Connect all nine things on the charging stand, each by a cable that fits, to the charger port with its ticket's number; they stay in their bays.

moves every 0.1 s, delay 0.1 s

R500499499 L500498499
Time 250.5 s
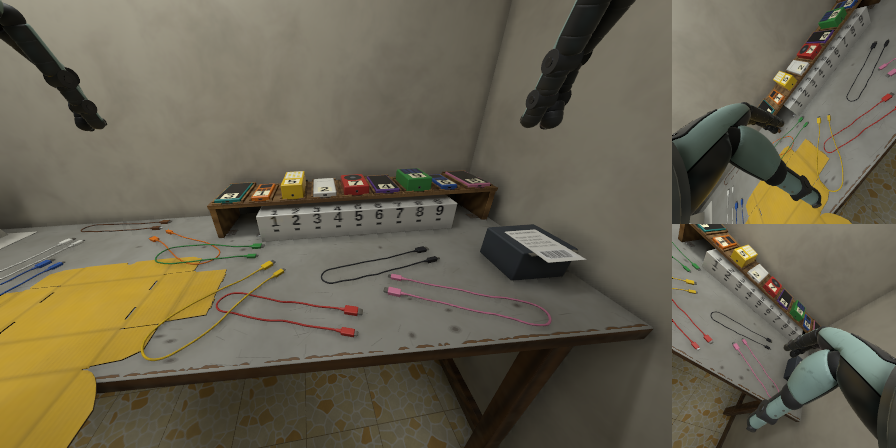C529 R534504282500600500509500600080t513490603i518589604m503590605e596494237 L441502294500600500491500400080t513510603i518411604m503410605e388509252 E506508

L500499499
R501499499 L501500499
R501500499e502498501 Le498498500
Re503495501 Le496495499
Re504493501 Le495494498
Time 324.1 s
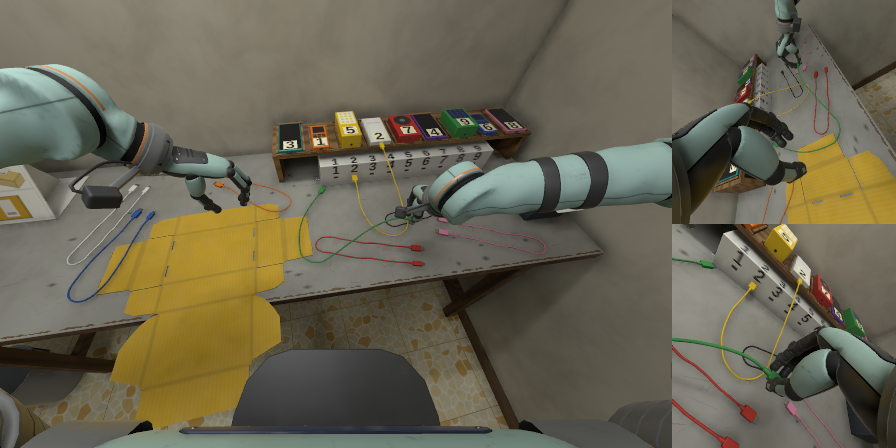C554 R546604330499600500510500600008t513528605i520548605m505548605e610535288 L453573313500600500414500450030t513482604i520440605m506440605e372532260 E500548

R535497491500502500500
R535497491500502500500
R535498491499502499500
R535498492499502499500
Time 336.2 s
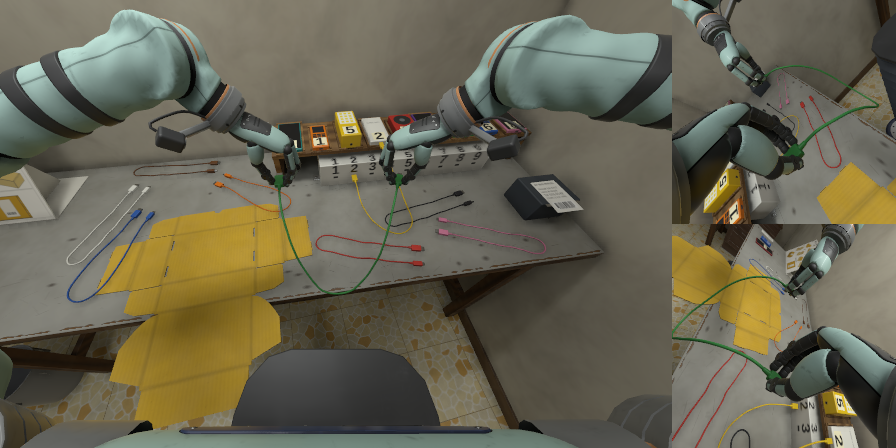C554 R526569324500600500405500530008t513527605i521547605m506548605e612525282 L474569323500600500401500490011t513475605i521451605m506452605e389539287 E500548

L499499499
L499499499
hold
hold
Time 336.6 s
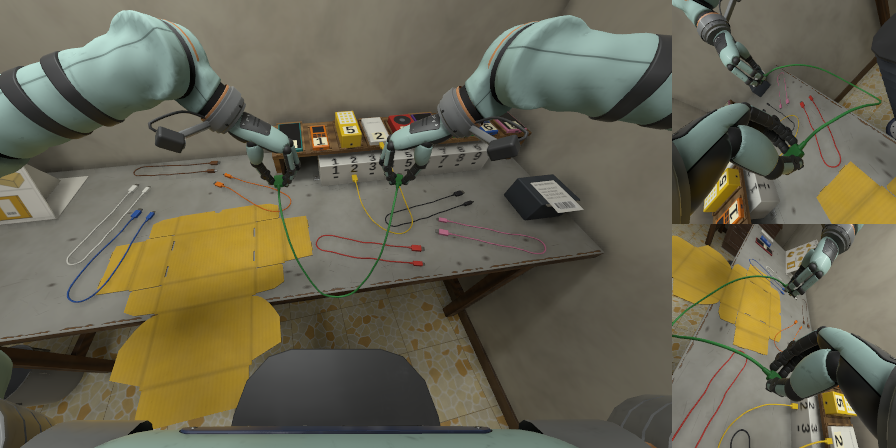C554 R526569324500600500405500530008t513527605i521547605m506548605e612525282 L474569323500600500401500490011t513475605i521451605m506452605e389539287 E500548

hold
Lt504476491
hold
hold
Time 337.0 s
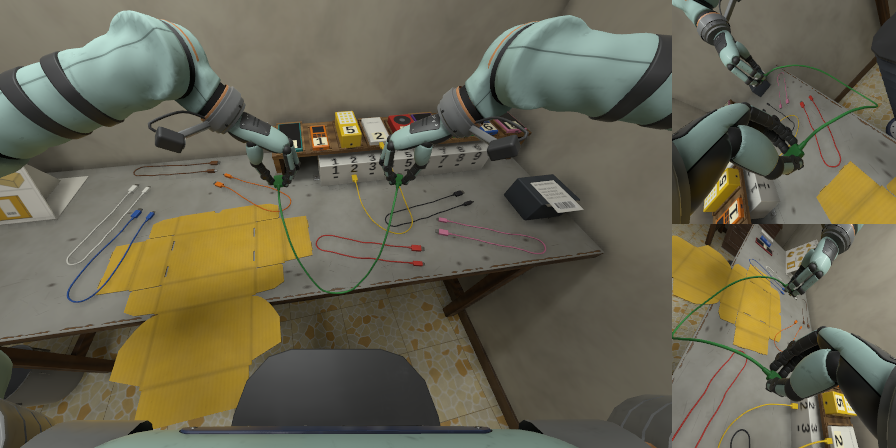C554 R526569324500600500405500530008t513527605i521547605m506548605e612525282 L474569323500600500401500490011t513475605i521451605m506452605e389539287 E500548

Rt503518494i497490496
B501499500
B505494499
B513484498
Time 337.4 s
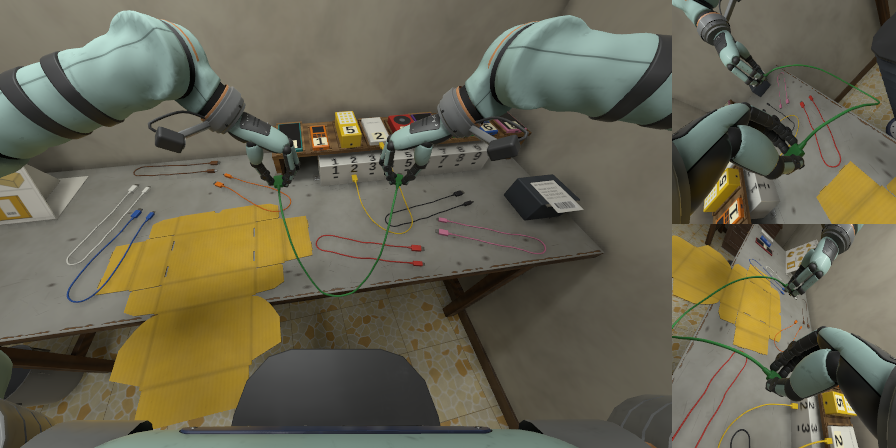C554 R526569324500600500405500530008t513527605i520548605m506548605e613525282 L474569324500600500401500490011t514475605i521451605m506452605e389539287 E500548

B522474497
R507501504 B530466495
B535459494
B537455494
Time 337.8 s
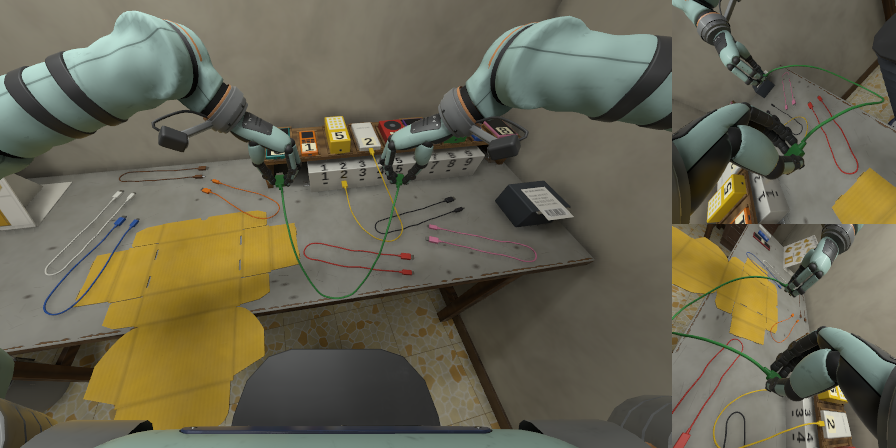C554 R527568325500600500405500531008t513527605i519548605m506548605e614525284 L475569324500600500401500490011t514475605i521451605m506452605e391539290 E500548

B538456495
R498497495 B536459495
B531463495
B525470496
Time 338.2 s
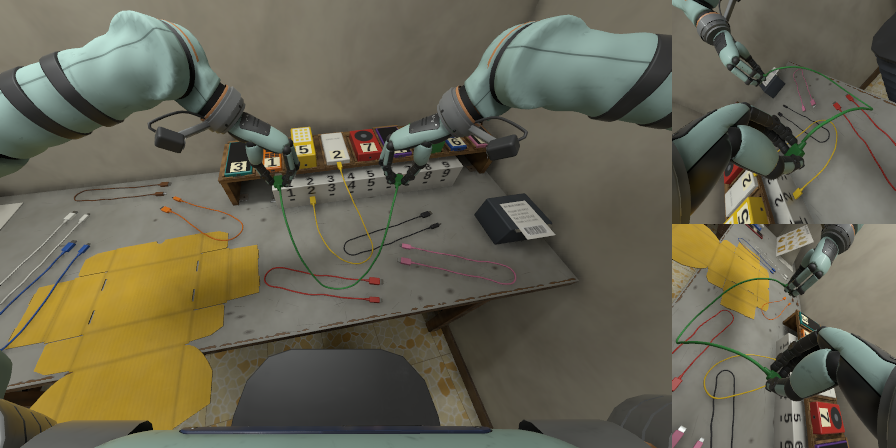C554 R526569324499600500405499531008t513527605i519548605m506548605e611525281 L473569323499600500401499490011t514475605i521451605m506452605e388539286 E500548

B518479497
B509490498
hold
hold
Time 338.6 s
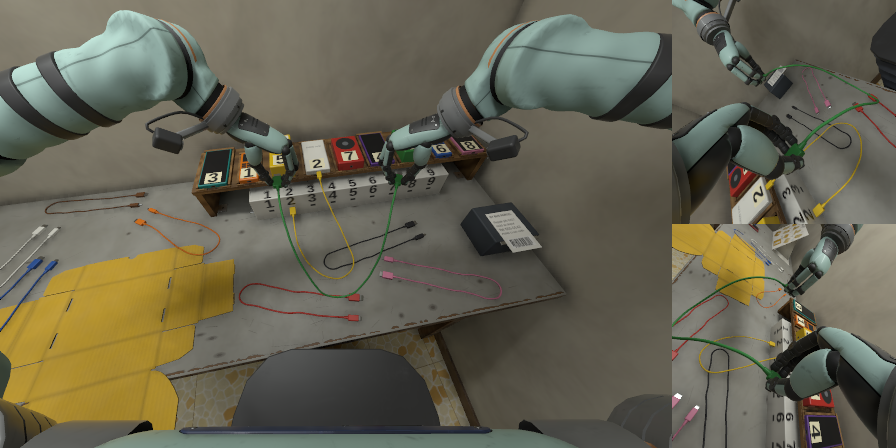C554 R525569323499600500405499530008t513527605i519548605m506548605e610524280 L473569323499600500401499490011t514475605i521451605m506452605e386539285 E500548

Lt502476491
hold
hold
hold
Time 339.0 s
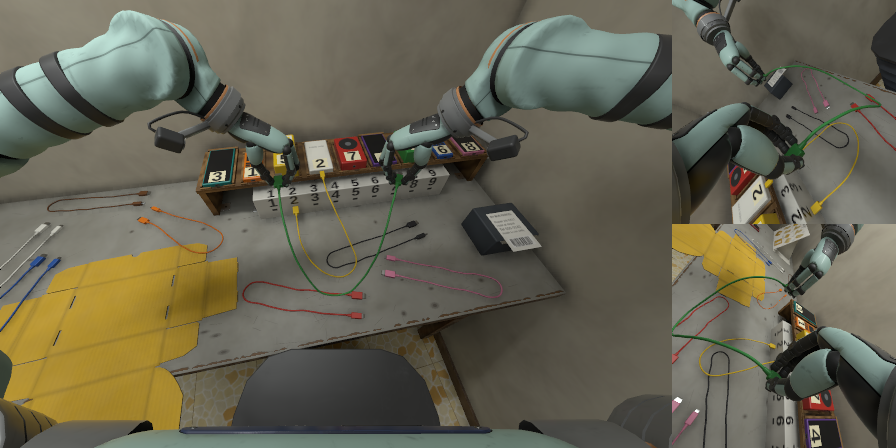C554 R526568324500600500405500530008t513527605i519548605m506548605e613525283 L474569324500600500401500490011t514475605i521451605m506452605e390539288 E500548

hold
hold
hold
hold
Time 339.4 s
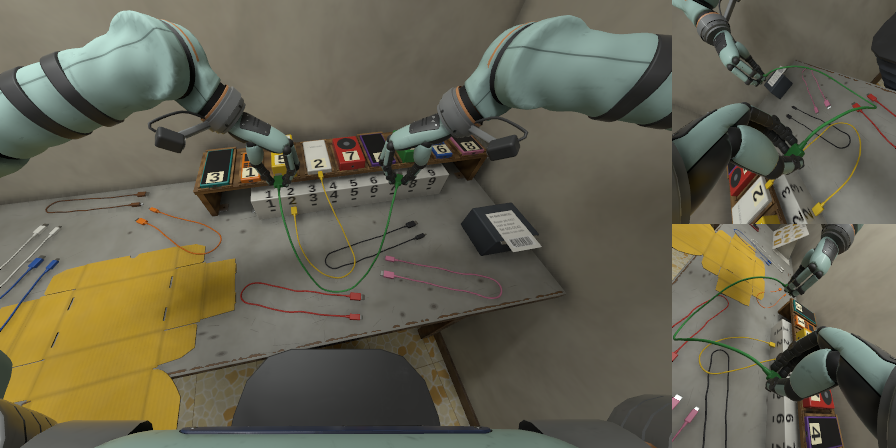C554 R526569324500600500405500530008t513527605i519548605m506548605e612525282 L474569323500600500401500490011t514475605i521451605m506452605e389539287 E500548

hold
hold
hold
R500504495500497500500 L505511502500499500500
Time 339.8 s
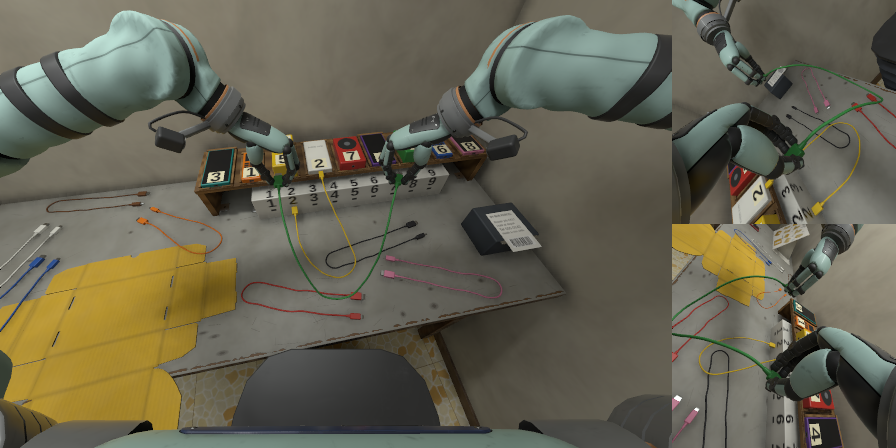C554 R526569324500600500405500530008t513527605i519548605m506548605e612525282 L474569324500600500401500490011t514475605i521451605m506452605e389539287 E500548

R500509491500493499500t501518494 L510524506500498500500
R501514489500490499500 L514534510500498500500
R502517487500487500500 L517541512500497500500
R502518486500486500500 L518544513501496500500
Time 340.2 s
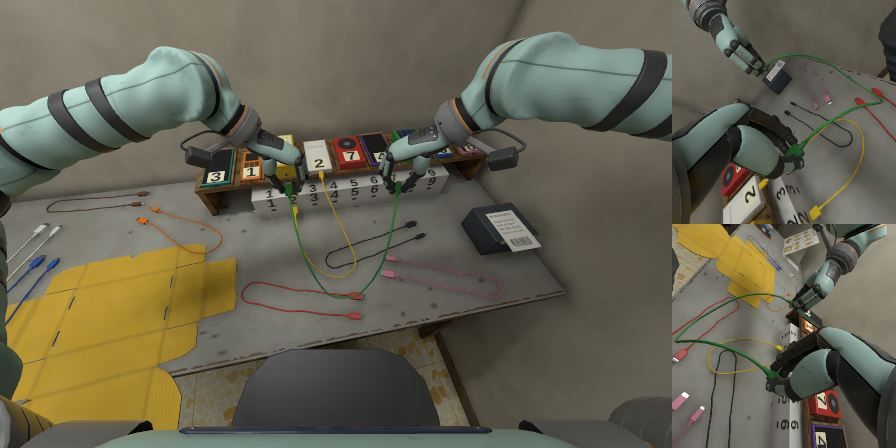C554 R527573321500600500402500521008t513527605i519548605m506548605e613528283 L478579327500600499401500488011t514475605i521451605m506452605e392545291 E500548

R502517486500487500500 L518545512501497500500
R501517485500487500500 L516546511501497500500
R501517486500487500500 L514545510501497500500
R501515488500489500500 L511538508
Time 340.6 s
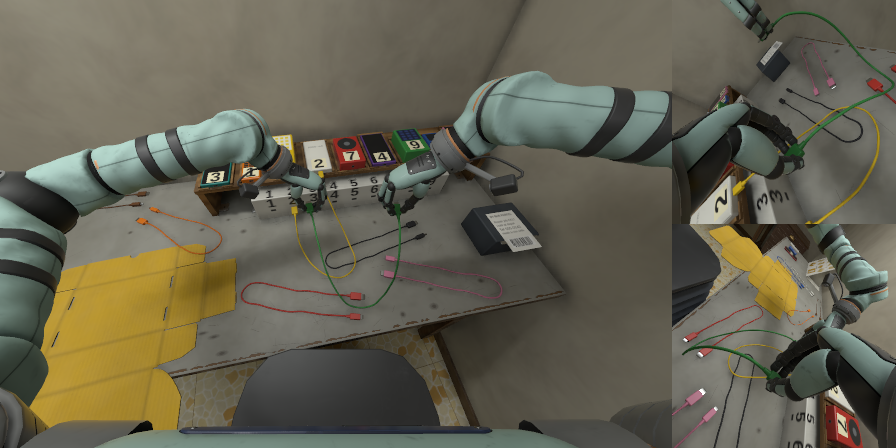C554 R527581315500600501400500500008t512527605i519548605m506548605e614533282 L485600333499600499402499483011t514475605i521451605m506452605e399557295 E500548

R500511490500492500500 L508529505
R500505494 L504515502
R500500497499499500500 L501504500
hold
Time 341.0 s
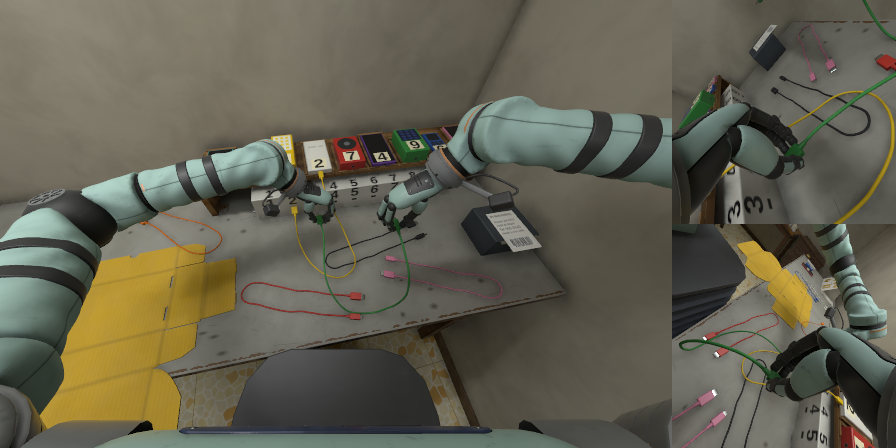C554 R528587311500600501401500488008t512527605i519548605m506548605e615537283 L489613335499600499402499481011t514475605i521451605m506452605e403566296 E500548

R499499499
L499499500
L497502505501502499500
L496507512501505499500t501477491i497509497
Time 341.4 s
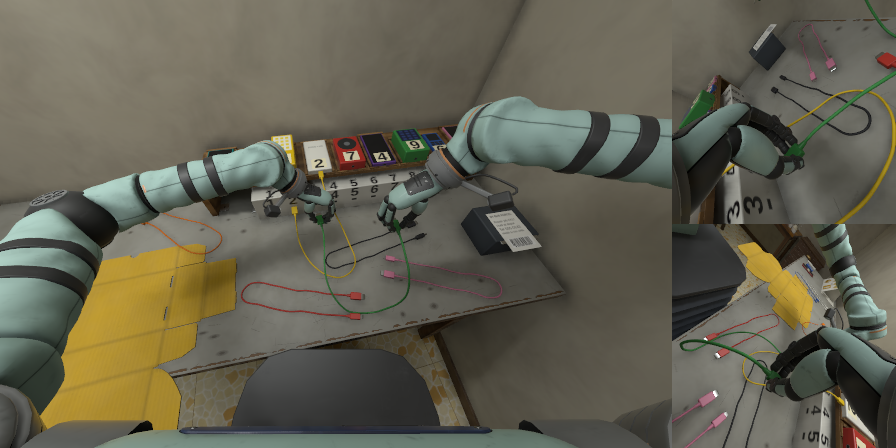C554 R528587311500600500401500488008t512527605i519548605m506548605e615537283 L489614336499600500402499481011t514475605i521451605m506452605e404566296 E500548

L494511519500508499500
Ri499491497 L493514522500509500500
L494513521501508500500t501476491
L495510517501506500500
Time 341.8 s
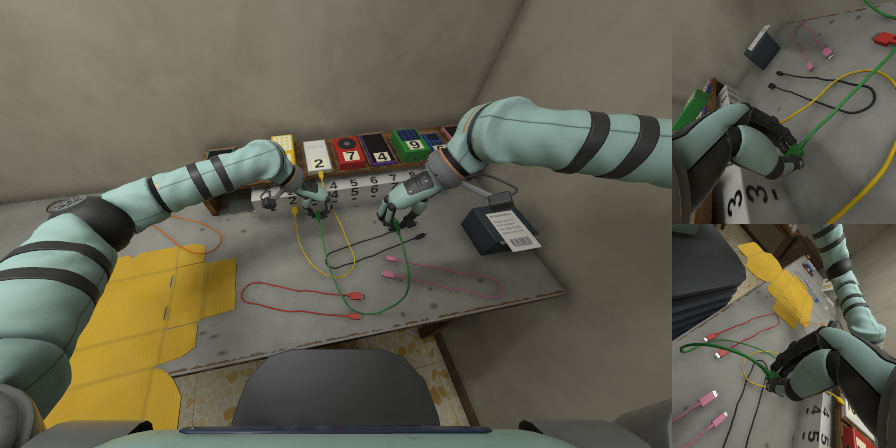C554 R528587311500600500401500488008t512527605i520548605m506548605e615537283 L487619344500600500400500492011t514475605i519450605m506452605e408570297 E500548

L496507512500503500500
L497505508
L498503506
L499501504501500501500
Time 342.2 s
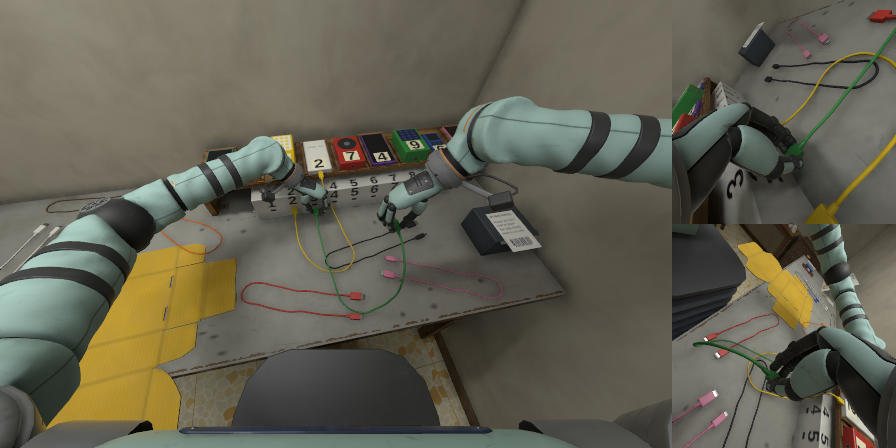C554 R528587311500600500401500488008t512527605i520548605m506548605e615537283 L485623350501600500400501498011t514475605i519450605m506452605e413573298 E500548

L499500502
hold
hold
R499498499
